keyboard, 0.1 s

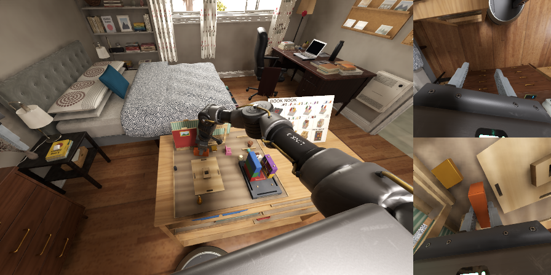R -33 674 528, -17 98 2, -10 0 -100, 25. L -445 257 182, 0 100 0, -18 0 -98, 59. Base. Head -15 47. Camera 719, 0 73 69, 100 0 0

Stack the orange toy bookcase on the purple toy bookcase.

R> r4 x25
